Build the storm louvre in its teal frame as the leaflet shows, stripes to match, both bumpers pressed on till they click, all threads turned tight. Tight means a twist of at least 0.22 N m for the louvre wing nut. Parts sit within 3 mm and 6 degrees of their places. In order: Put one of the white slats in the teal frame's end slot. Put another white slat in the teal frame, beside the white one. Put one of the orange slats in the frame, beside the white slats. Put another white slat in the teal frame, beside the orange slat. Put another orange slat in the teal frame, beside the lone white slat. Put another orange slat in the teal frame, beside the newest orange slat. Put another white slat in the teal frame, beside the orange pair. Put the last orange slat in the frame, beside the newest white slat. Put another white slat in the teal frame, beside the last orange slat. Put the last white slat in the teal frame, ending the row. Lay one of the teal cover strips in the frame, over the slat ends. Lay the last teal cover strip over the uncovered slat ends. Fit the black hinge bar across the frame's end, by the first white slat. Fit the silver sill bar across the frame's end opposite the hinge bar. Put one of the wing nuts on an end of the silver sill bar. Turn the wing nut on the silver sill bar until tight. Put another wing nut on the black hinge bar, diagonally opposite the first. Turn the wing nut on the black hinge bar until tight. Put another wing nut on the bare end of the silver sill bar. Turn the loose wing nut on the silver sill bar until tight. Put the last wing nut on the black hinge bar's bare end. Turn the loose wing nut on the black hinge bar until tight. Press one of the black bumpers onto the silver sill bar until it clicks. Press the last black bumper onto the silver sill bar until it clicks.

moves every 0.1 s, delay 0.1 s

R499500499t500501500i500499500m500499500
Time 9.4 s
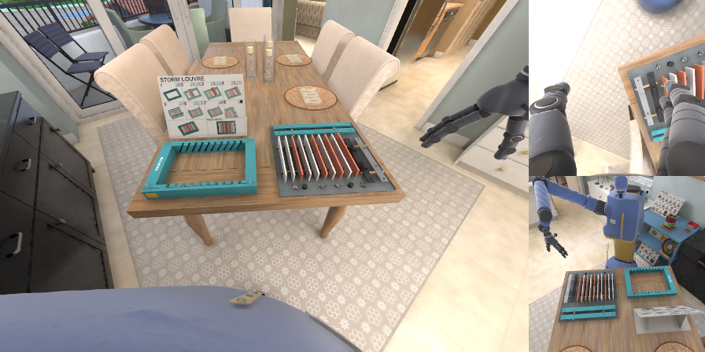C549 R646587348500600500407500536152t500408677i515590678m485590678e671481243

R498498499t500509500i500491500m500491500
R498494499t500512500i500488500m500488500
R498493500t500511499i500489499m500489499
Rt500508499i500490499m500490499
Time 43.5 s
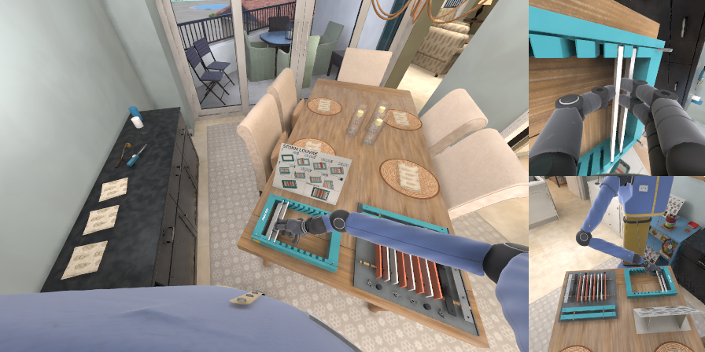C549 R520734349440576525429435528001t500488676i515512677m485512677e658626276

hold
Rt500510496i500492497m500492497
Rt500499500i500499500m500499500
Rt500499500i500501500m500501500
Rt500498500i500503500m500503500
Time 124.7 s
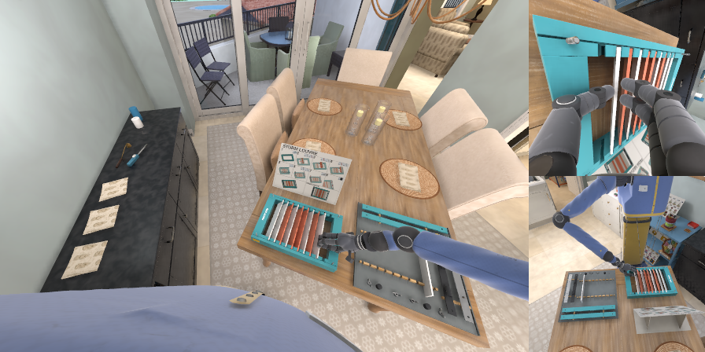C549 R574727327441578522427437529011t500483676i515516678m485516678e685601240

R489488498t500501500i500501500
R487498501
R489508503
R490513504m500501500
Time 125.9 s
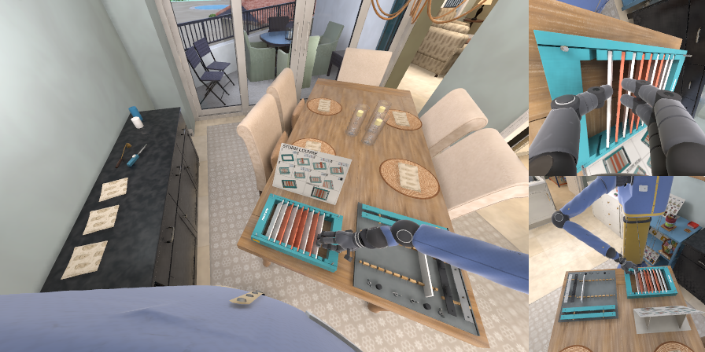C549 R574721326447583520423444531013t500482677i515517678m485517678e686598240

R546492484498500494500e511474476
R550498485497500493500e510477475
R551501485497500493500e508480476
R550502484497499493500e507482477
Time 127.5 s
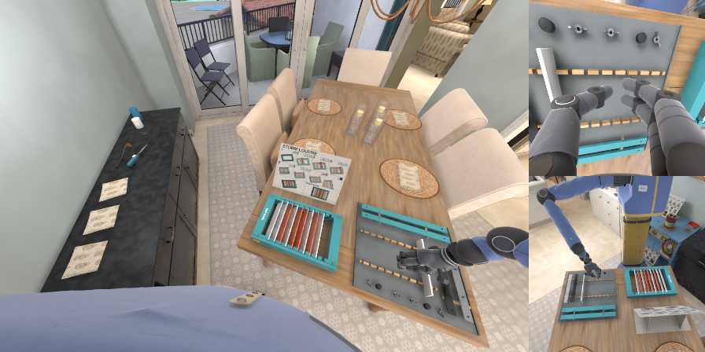C549 R660718299483598507409481536013t500482677i515517678m485517678e694572206

R548503485497500492500
R542507486497500493500
R534511489498500494500
R520516494e500502506
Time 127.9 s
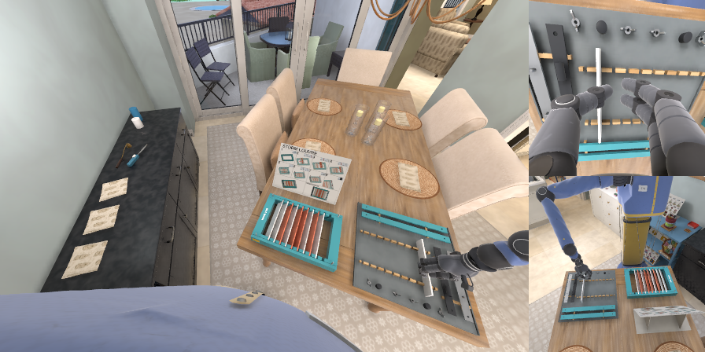C549 R681720293492600503407492537013t500482677i515517678m485517678e694571203

R508517497
R501511500
hold
R499500499500500499500
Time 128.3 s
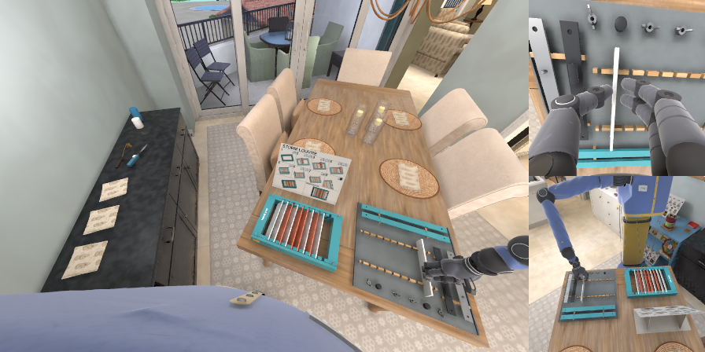C549 R687726291495600502407495537013t500482677i515517678m485517678e694572205

hold
hold
hold
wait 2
R498505500500500499500
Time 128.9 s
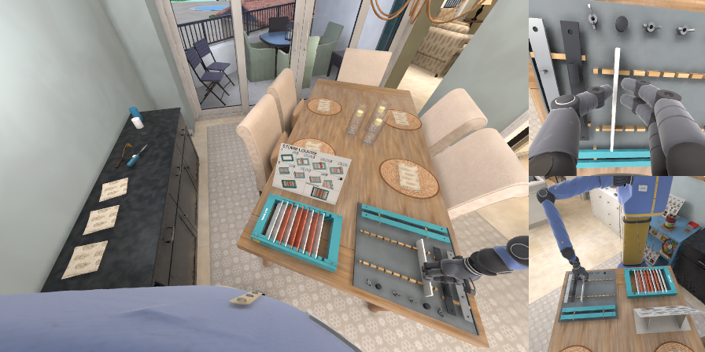C549 R687726291496600501407496537013t500482677i515517678m485517678e694572205

R498511501
R498513500500500499500
R498512500t500504500i500496500m500496500
R499509499t500505500i500495500m500495500
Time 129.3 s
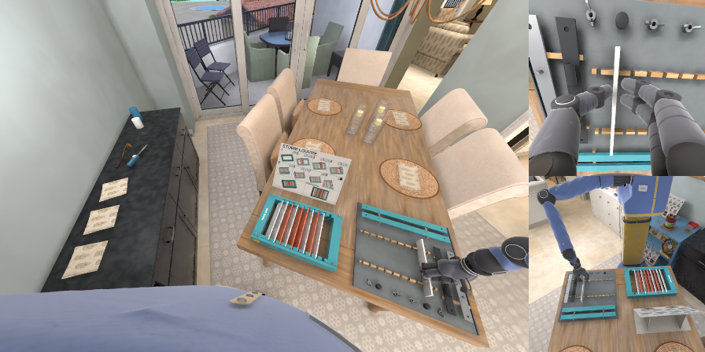C549 R687730291497600501407496537013t500482677i515517678m485517678e694574207

R499506499t500505500m500495500
Rt500505500i500495500m500495500
Rt500501500i500499500m500499500
Rt500508496i500494497m500494497
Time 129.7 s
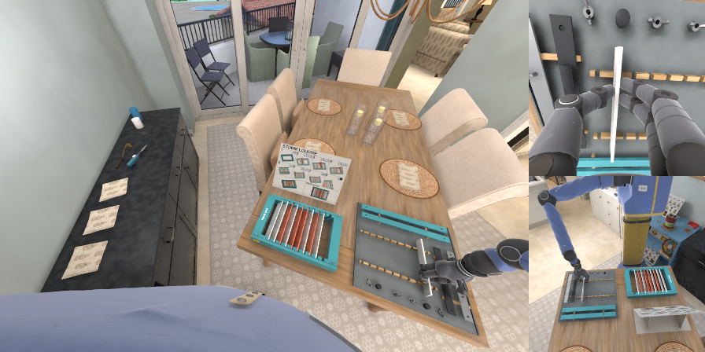C549 R687733291497600501407497537004t500486677i515513678m485513679e694575208

Rt500516492i500488494m500488494
Rt500522489i500483492m500483492
hold
hold
R499491500
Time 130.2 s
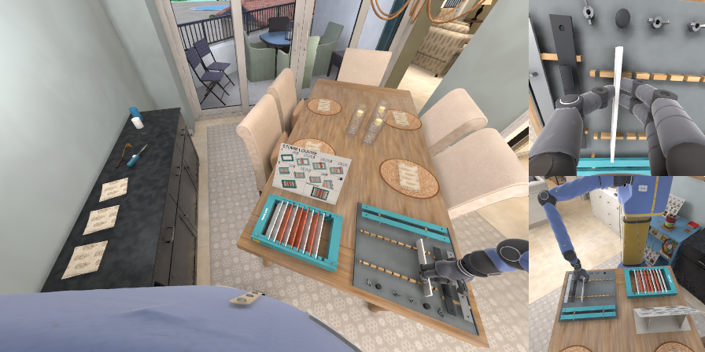C549 R687733291497600501407497537001t500488676i515512678m485512678e694575208

R499481500
R500470499500501499500
R497464499
R486464503500500502500
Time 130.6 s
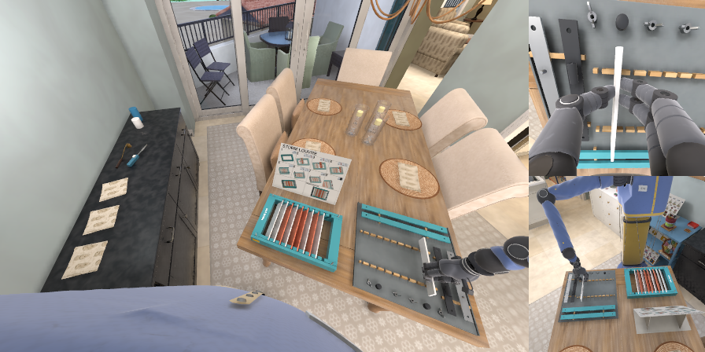C549 R687726291498600501407497537001t500488676i515512677m485512678e694573204

R472469508501500505500e501488496
R461481513501500507500e501494503
R454493515502499509500e500502507
R449500514502499510500e500506509
